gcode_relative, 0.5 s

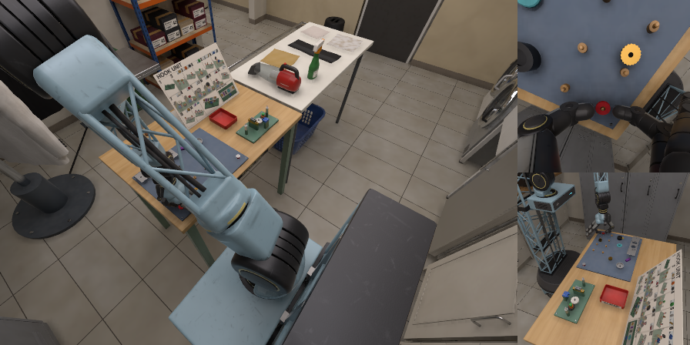R 510 -25 13, 0 0 -100, -91 -42 0, 27, tips 0 -27 158, 30 125 157, 0 24 160, -30 124 158. Base. Camera -15 145 862, 36 -47 -81, -80 -60 0

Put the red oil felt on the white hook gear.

G91 G1 X0.4 Y0.3 Z-0.7 A0.0 B0.0 C0.0 S14.5
M100 (thumb) 0.0 5.9 -0.1
M100 (middle) 0.0 -8.2 0.6
